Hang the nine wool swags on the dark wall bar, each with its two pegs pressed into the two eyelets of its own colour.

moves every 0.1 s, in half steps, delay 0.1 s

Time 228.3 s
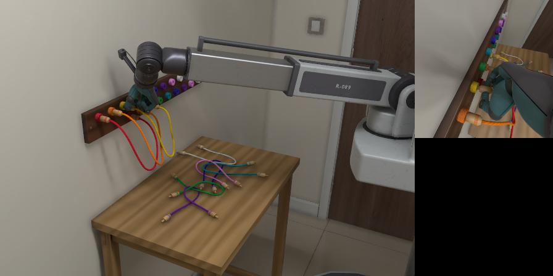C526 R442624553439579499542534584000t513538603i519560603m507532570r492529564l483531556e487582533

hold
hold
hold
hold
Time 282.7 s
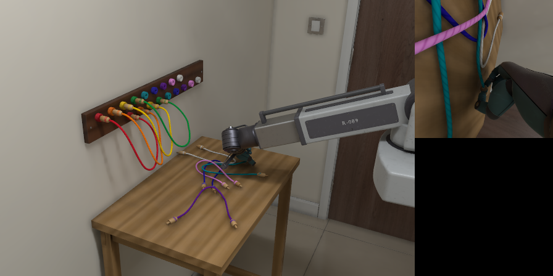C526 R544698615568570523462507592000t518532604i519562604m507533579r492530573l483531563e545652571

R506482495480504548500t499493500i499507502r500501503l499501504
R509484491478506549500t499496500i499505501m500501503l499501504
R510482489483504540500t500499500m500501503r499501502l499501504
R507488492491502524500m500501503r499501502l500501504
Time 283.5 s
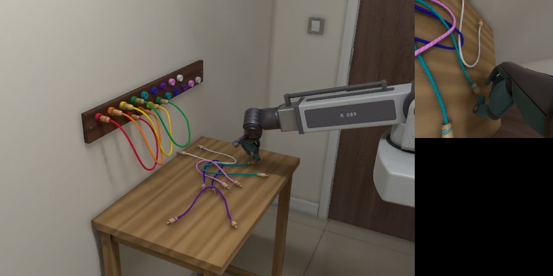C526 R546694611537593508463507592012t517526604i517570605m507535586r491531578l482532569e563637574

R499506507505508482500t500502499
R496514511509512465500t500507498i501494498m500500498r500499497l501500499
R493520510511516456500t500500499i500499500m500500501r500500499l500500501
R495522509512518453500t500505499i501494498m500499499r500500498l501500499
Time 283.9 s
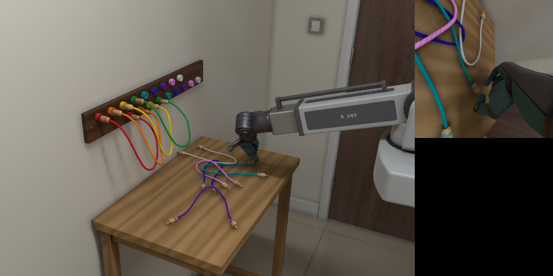C526 R546695613552585509470508595006t517530603i518566604m507536585r491531577l482532569e556640574

R496522506512518453500t500498501i500502501m500500501r500501501l500500502
R497522503512516458500
R497522503507510473500
R499524503t500500501i500498500
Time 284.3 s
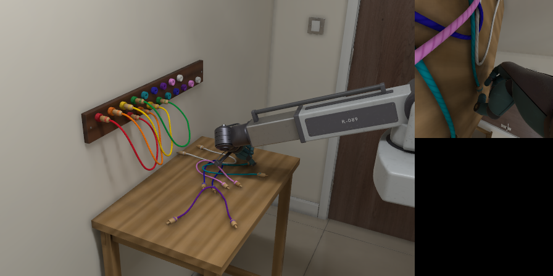C526 R546699613576565508484507598007t517529604i518567605m507536586r491532579l482532570e539652575

R501516502t500504500i500495499
R501508502t500505500
R499506503i501495500
Ri501496500
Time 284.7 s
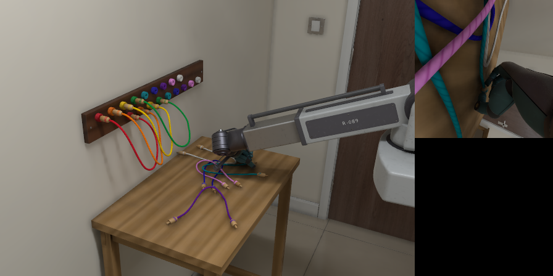C526 R546701614577563507485507599003t517532604i518564604m507536586r491532579l482532571e536656575

R500506500t500502500i501496499
Rt500502500i501495499
Rt500498500i500499500
Rt501503498i501494498m500500499r500499498l501500499
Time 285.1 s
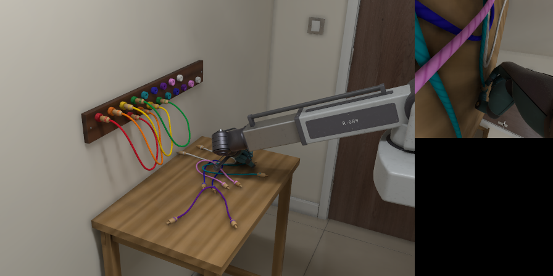C526 R546701614577563508485507599000t517534604i518563605m507536586r491532579l482532571e536657576

Rt501509495i502489494m500498496r500499496l501500497
Rt502513493i503486491l502499496
Ri503487492m500498496r500499496l502499496
R498502501t502514493i503486492m500498496r500499496l502499496
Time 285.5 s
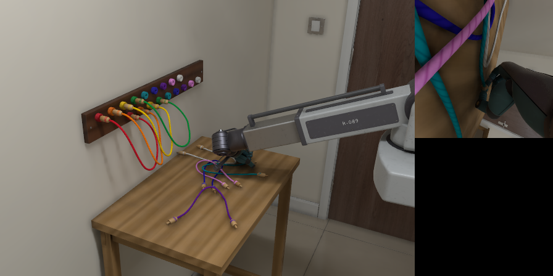C526 R546702614577563507485507599000t518535603i519560603m507534583r492531576l483531567e537657576

R497476499t501515492i502485492m500498496r500499496l501499496
R496446500500494500500t502515492m500499496r500499496l501499496
R497412503500486500500t501511494i501489494m500499496r500499496l501500496
R497392503503476501500t501506497i500493497m500499496r500499496
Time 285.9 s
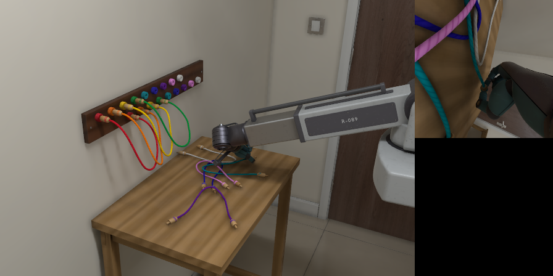C526 R546691614577563511480507598000t517536604i519560604m507532577r492529571l484530561e538647574

R495380504503470503500t501508495i501491495m500499496r500499496l500500498
R494376505503464503500t502510494i502490494m500500496r500499496l500500498
R492376506503462503500t502512493i503488492r500499496
R490376507505460502500t502513492i503486491m500501498r500500496l500501499
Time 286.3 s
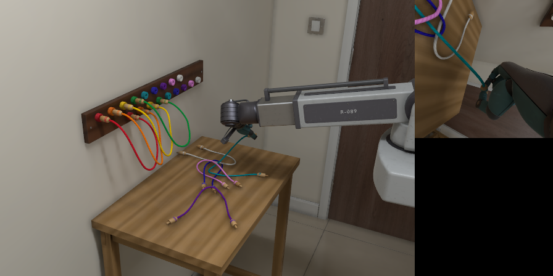C526 R545669615571564528461504592000t518535604i519560604m507532573r492528568l484530558e544631570

R487378506506458504500t502515491i502485490m500501498
R485380507504456505500m500501498r500500497l500501500
R484382507503456503500r500500497
R482384508501458502500
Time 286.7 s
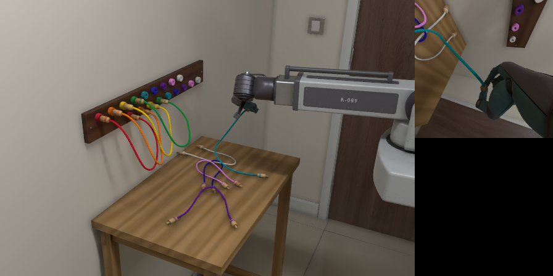C526 R542643617558565549435500576000t518536603i520560604m507533570r492528565l483531557e555610565

R480386509497462499500
R478386510495464498500
R475386509493460499500
R472388506495456502500
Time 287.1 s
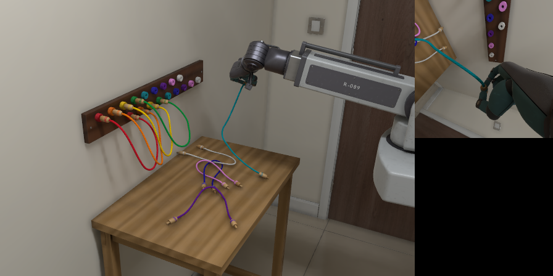C526 R537619618543567561417502555000t518536603i520560604m507533570r492528564l483531556e563590566

R471388504494450507500
R470390500496444511500
R467392495500442515500
R465396485505442520500
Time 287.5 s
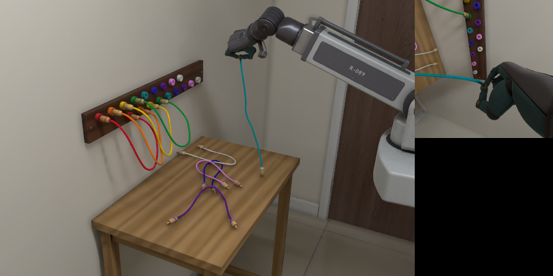C526 R530596618514570570402499521000t518536603i520560604m507533570r492528564l483531556e570571570

R461414463504444518500
R457436438500446515500
R452462416498448510500
R450484402494450505500
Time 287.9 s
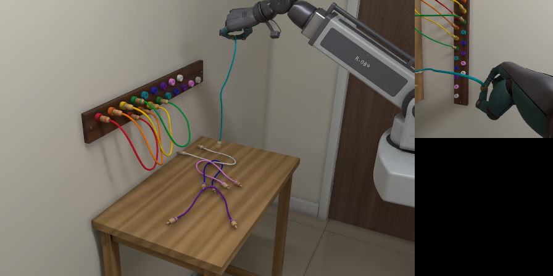C526 R521579608479569570402488482000t518536603i520560604m507533570r492528564l483531556e578559572

R449500396493450503500
R449510396494452505500
R447520397493452508500
R443528396493454510500
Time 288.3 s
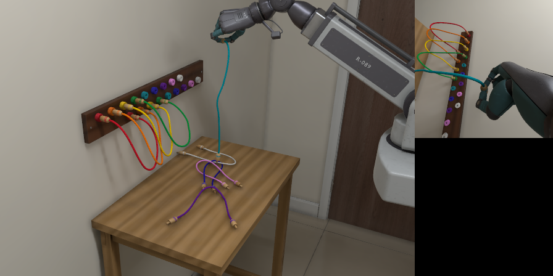C526 R510579586455569556415484450000t518536603i520560604m507533570r492528564l483531556e576558567

R439538402493456510500t503516491
R434552411493458508500
R430572441491460504500
R431588478492460501500
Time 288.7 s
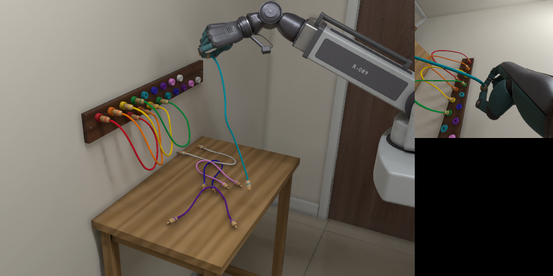C526 R497587565436568537435478428000t518536604i520560604m507533570r492528564l483531556e568566562

R447594528492462501500
R463594569494468501500
R475588597496478500500
R477580606
